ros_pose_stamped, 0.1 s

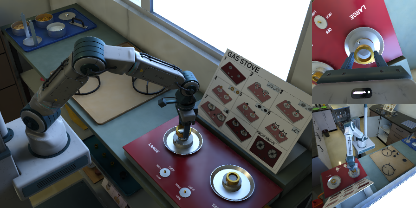R 484 -325 138, 0 0 -100, 44 90 0, 59. Base. Camera -189 -1023 1114, 46 60 -66, 79 -61 0
pose: {position: {x: 0.4838, y: -0.3245, z: 0.1379}, orientation: {x: -0.228, y: -0.974, z: -0.001, w: 0.002}}
gripper: {position: 0.0590}
base: {forward: 0.0000, left: 0.0000, turn_left: 0.000}

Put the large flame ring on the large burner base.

pose: {position: {x: 0.4838, y: -0.3246, z: 0.1293}, orientation: {x: -0.228, y: -0.974, z: -0.001, w: 0.002}}
gripper: {position: 0.0475}
